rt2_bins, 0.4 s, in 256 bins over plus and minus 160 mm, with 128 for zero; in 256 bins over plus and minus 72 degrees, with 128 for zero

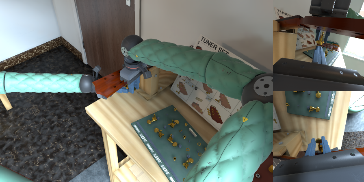R 741 67 967, 0 0 -100, -98 21 0, 21. L 745 109 934, 6 -98 18, -100 -6 0, 0. Base. Camera 73 -295 1719, 62 33 -71, 46 -89 -1

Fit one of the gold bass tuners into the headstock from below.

0 128 127 133 128 128 128 255 127 127 135 128 128 128 255 128 128 128
